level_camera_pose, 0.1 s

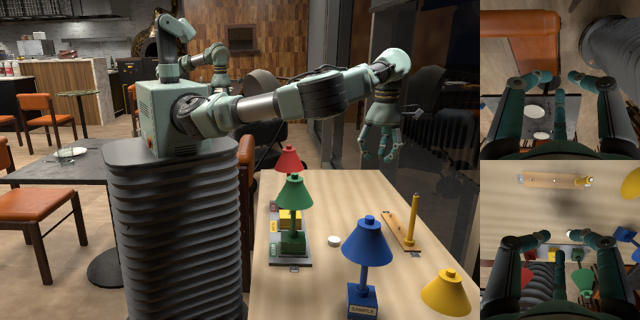R 379 303 903, -1 100 1, -54 0 -84, 36, tips 0 -26 146, 23 13 146, -22 13 146. L -92 270 1601, 0 100 0, 41 0 -91, 29, tips 0 23 146, 20 -11 146, -19 -11 146. Base. Camera 559, -1 32 95, 100 3 0
R595576476499600501446500416036t500500500i500500500m500500500 L477567650500600500541500409029t500500500i500500500m500500500 B500500500

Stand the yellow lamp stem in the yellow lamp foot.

R608582466500600500486500401036t500501500m499501500
